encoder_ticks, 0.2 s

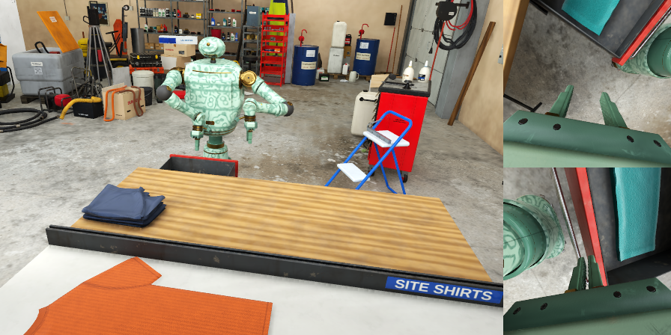R joints 91 0 -140 126 63 -78 79, 255 -63 824, 25 1 -97, 97 -1 25, 6. L joints 32 59 -35 128 106 -126 23, 366 297 953, 7 1 -100, -95 -31 -7, 50. Torso joints 374. Base. Camera 2447 598 1697, -91 -12 -40, -15 99 3
3080,2049,450,3479,2763,1159,2943,6,2414,2717,1645,3504,3252,614,2315,50,374,0,0,2048

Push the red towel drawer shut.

3121,1993,409,3478,2747,1220,2984,8,2412,2720,1646,3506,3251,617,2325,53,374,0,0,2048
